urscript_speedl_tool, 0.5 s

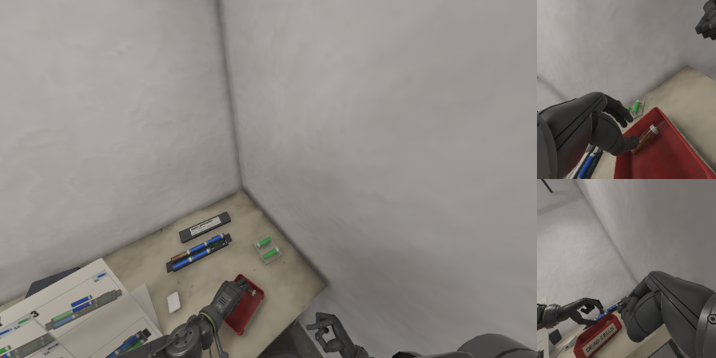R 111 618 96, -98 8 16, 12 -34 93, 0, tips 17 37 68, 15 37 103, 5 36 63, -8 34 56, -19 33 50. L -82 639 181, 23 88 41, -48 47 -74, 22, tips 12 -23 104, 20 -57 105, 5 -57 105, -9 -34 50, -19 -34 44. Base. Camera 702, 0 67 75, 100 0 0

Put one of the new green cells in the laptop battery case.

speedl(in_tool([0.001, -0.001, 0.000, 0.00, 0.00, 0.00]), a=5) # right
rq_move(255) # right
set_thumb([0.000, 0.000, 0.000]) # right
set_index([0.000, 0.000, 0.000]) # right
set_middle([0.000, 0.000, 0.000]) # right
set_ring([0.000, 0.000, 0.000]) # right
set_little([0.000, 0.000, 0.000]) # right
speedl(in_tool([0.099, -0.135, 0.054, 0.06, -0.01, -1.08]), a=5) # left
rq_move(185) # left
set_thumb([0.000, 0.000, 0.000]) # left
set_index([0.000, 0.000, 0.000]) # left
set_middle([0.000, 0.000, 0.000]) # left
set_ring([0.000, 0.000, 0.004]) # left
set_little([0.001, 0.001, 0.003]) # left
set_base([0.000, 0.000, 0.000])
